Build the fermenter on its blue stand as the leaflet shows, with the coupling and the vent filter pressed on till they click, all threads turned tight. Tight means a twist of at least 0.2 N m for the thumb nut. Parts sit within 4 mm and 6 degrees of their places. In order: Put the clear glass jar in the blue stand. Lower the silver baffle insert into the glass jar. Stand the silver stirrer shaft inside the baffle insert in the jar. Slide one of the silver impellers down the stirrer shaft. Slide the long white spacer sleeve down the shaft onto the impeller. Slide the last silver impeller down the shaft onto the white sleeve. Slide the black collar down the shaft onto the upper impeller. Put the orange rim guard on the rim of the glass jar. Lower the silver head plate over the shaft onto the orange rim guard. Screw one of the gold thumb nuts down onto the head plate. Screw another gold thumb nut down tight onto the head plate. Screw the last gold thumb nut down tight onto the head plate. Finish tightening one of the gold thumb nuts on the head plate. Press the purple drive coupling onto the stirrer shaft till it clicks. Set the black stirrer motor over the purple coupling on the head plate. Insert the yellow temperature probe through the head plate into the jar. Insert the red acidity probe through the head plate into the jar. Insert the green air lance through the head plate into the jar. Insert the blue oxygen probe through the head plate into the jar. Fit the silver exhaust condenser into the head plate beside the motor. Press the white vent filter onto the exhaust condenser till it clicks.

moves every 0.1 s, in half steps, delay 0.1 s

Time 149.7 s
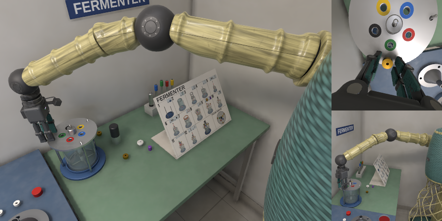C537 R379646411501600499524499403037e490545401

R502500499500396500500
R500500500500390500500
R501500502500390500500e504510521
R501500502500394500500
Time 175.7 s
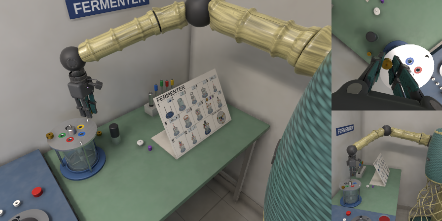C537 R414637435501600499465499406022e526546458

R480522505501450502500
R487514502500472500500
R496506500500488500500
hold
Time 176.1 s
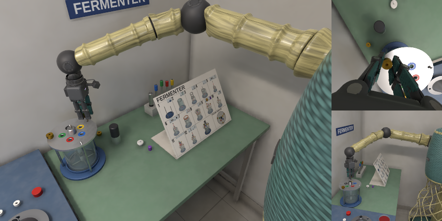C537 R409641437501600499502499400022e523551456

hold
hold
R500510500
R500520500
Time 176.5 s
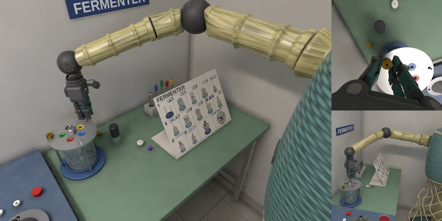C537 R409641437501600499503499400022e523551455

R502524499
R500518500
hold
hold
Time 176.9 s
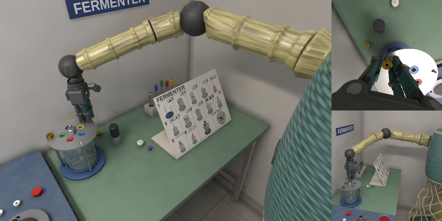C537 R409645437501600499503499400022e522553455

R498504501502542499500e502500499
R500504500502586499500
R500504500502604499500e494486492
R499504498503604501500
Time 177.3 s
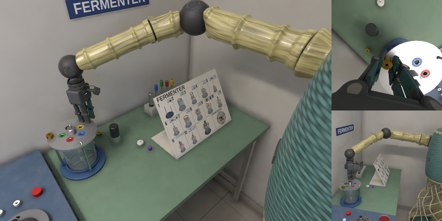C537 R409645437501600499464500407022e522552455

R499504498502604499500e494488492
R497504499502604499500
R497504499502604499500e496486491
R497504499502606499500
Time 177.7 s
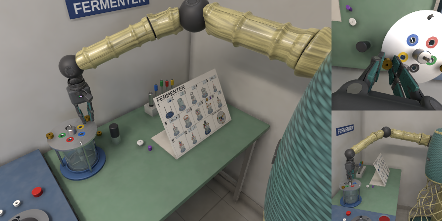C537 R409645437501600499409500458022e521549454

R497504499502604499500e492484488
R497504499502604499500
R496504497502606499500e491484487
R495504498502608499500
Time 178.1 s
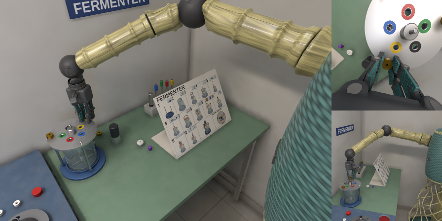C537 R409645437501600499406501533022e520545452

R495502498502608499500e490482485
R495502498502610499500
R495502498501608502500e487480484
R495502498501608502500
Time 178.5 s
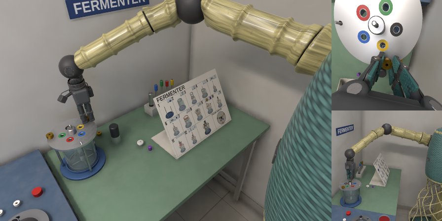C537 R410646437501600499458501591022e518540449

R494502501503610501500e490478480
R494502501503610501500
R494502501503610501500
R494502501503608501500e488476477
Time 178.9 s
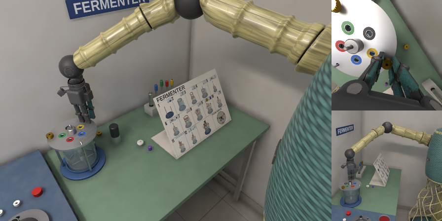C537 R410646437501600499537501593022e516536445

R494502501503610501500
R494500501503610501500
R494500501503610501500e486476471
R494500501503610501500
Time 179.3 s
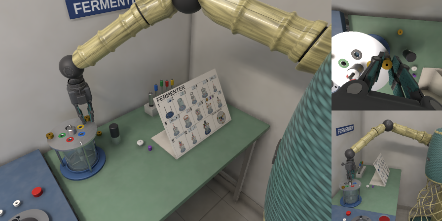C537 R409646437501600499593500538022e514530440

R495500503503610501500
R495500503502608499500e480476461
R496500500502610499500e481480462
R496500500504608498500
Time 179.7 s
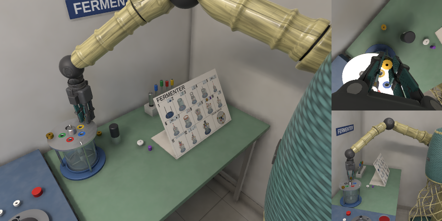C537 R409646437501600498595499468022e511525434

R496500500502610499500e480480456
R496498500502610499500
R496498500502596499500
R497498499502576499500e475482441
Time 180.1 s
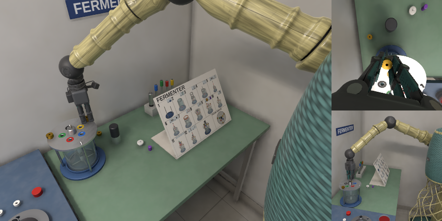C537 R409646437501600499534499406022e507521425

R497498499502548499516e478486446
R497498499502522499500
hold
hold
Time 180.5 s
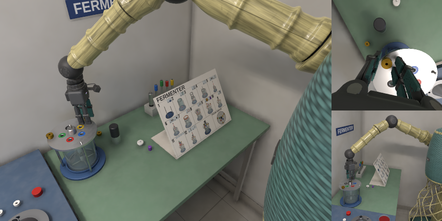C537 R409646437501600499505499400038e504518417

R500500500502476499500
R500500500500434500500
R500500500500404500500
R501500502500394500500e519514546
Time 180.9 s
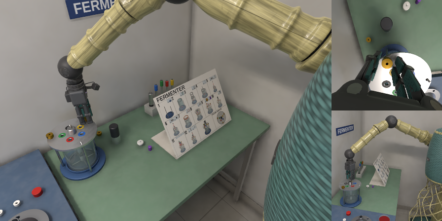C537 R409646437501600500536499407038e504519418

R500500500500394500500
R500500500499396498500
R499500498499394498500e516524541
R500500500498394501500
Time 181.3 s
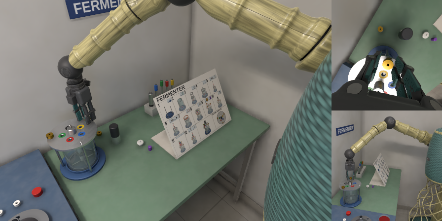C537 R409646437501600500592499460038e508522427

R503502501498394501500
R502500499500394500500e516524537
R499500498500394500500
R499502498499394498500
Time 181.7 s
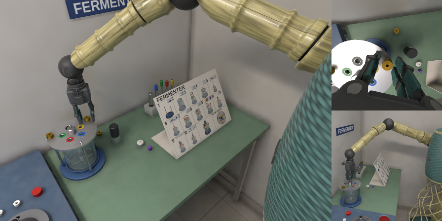C537 R409646437501600500593500538038e512526435

R501500502499394498500e514526529
R502500499500394500500
R502500499500394500500
R499500498500394500500e512526523
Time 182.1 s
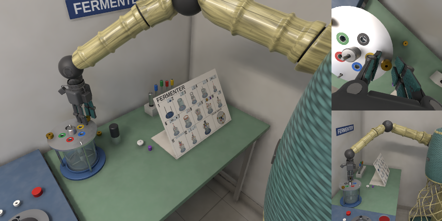C537 R409646437501600500538500592038e515532442

R499500498499394498500
R500502500499394498500
R500500500498394501500e511524521
R502500499498394501500
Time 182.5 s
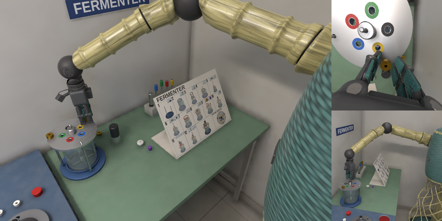C537 R409646437501600500460501592038e516537446

R500500500500396500500e508524516
R499500498500394500500
R502502499500394500500e508524516
R500498500500394500500
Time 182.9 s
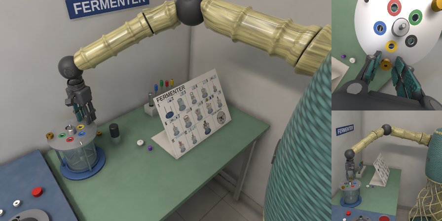C537 R409646437501600500407501536038e519542449

R500500500499394498500e504522509
R499500498499392498500
R501502497500406500500e505520511
R500500500498428501500
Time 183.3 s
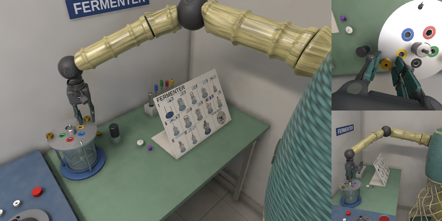C537 R409646437501600500405501468038e520546452

R503500501498454501500
R500498500500480500500
hold
hold
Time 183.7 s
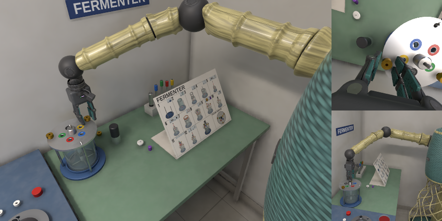C537 R409646437501600500423500436038e521548453

R500500500500500500481
hold
hold
hold
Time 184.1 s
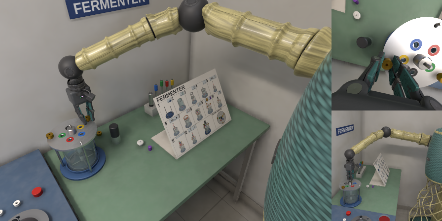C537 R409646437501600499424500436023e521548453

hold
R499500498500500500495
hold
hold
R499498498500544500500
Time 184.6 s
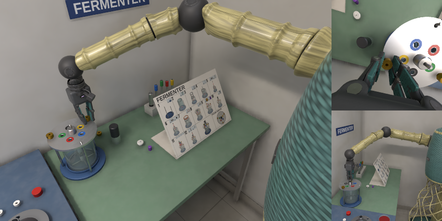C537 R409646437501600500424501436022e521548453

R499498498501590502500e497484495
R498498496501606502500
R498498496500608500500e492482488
R496498497500608500500
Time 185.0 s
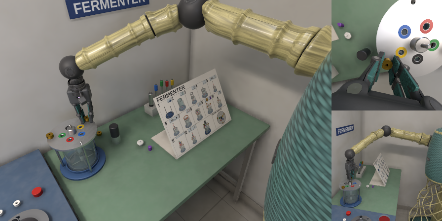C537 R409646437501600500400501491022e520545452

R496498497500608500500e491480487
R496498497503608501500e491482487
R495498498503608501500
R495498498501608502500
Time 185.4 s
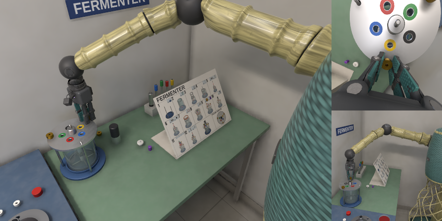C537 R409646437501600500424501565022e519541449

R495498498501608502500e492476484
R495498498501608502500
R493496499501608502500e490476480
R494496501503608501500
